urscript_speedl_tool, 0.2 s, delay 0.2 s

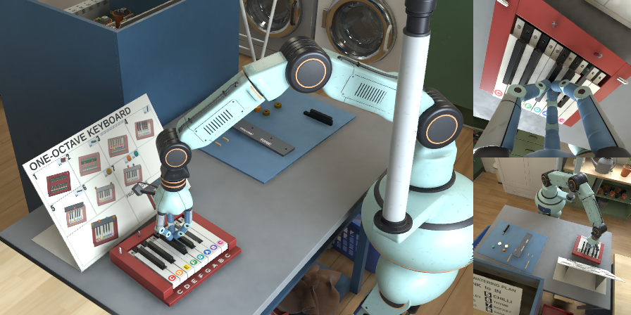R -146 1065 1149, -5 100 -3, 67 6 74, 0, tips 0 -11 146, 6 3 146, -5 3 146. Base. Camera 1140, 1 59 81, 100 -1 0

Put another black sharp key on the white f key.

speedl(in_tool([0.001, 0.000, 0.006, 0.00, 0.00, 0.00]), a=5)
rq_move(255)
set_thumb([0.000, 0.000, 0.000])
set_index([0.000, 0.000, 0.000])
set_middle([0.000, 0.000, 0.000])
set_base([0.000, 0.000, 0.00])
